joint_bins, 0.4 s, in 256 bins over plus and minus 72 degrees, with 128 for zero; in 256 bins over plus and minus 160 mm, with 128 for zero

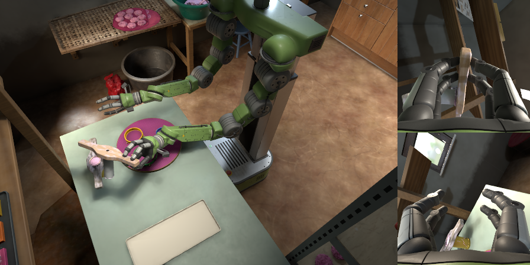R joints -12 -8 54 64 123 40 4, 738 -159 159, 97 -21 -9, -18 -45 -87, 70, tips 18 -43 147, 18 43 146, -18 42 146, -18 -42 146. L joints -10 10 24 73 57 45 80, 725 229 248, 78 45 44, -35 -27 90, 12, tips 18 15 146, 18 -13 146, -18 -15 146, -18 12 145. Torso joints 585. Base. Camera 734 779 1071, -28 -53 -80, -88 48 0

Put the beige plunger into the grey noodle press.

113 148 101 130 110 120 193 142 128 128 128 128 128 128 128 128 128 128 128 128 141 130 146 111 165 64 147 0 128 128 128 128 128 128 128 128 128 128 128 128 128 128 128 128
